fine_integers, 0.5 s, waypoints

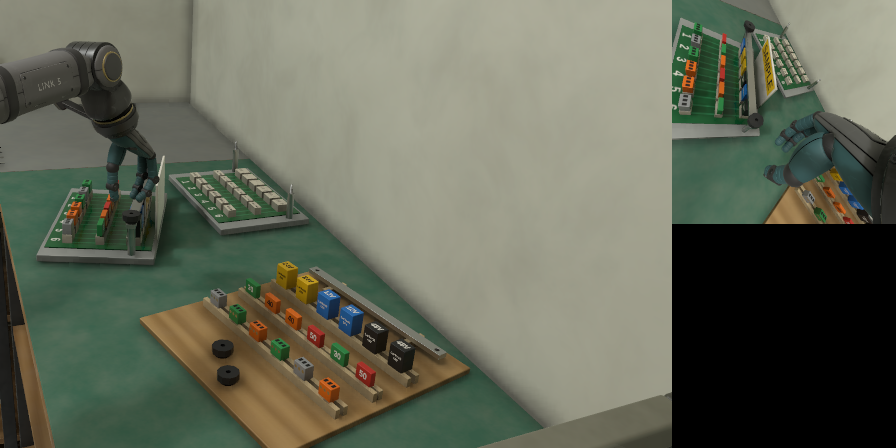R 662 60 154, -21 -1 -98, 98 5 -21, 29, tips 13 18 104, 20 60 105, 5 60 105. Base. Camera 48 -842 590, 72 57 -39, 65 -75 11
66243,5987,15389,-20585,-21647,2275,2919,1255,1830,10441,2009,5987,10548,524,6031,10538,0,0,0

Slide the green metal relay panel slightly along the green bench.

66255,6087,15371,-20586,-21649,2304,2913,1227,1897,10457,2030,6024,10571,519,5983,10546,4108,7158,-578
